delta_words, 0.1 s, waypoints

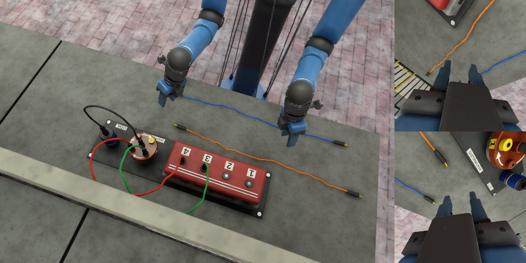R -92 834 507, -25 97 -6, -71 -23 -66, 40. L 354 834 355, 16 96 -24, -16 27 95, 40. Base. Camera 1007, 3 91 41, 100 -3 0

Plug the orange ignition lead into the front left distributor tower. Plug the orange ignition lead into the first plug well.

R away 1 tipaway 0 L away 1 tipaway 0 B510589500
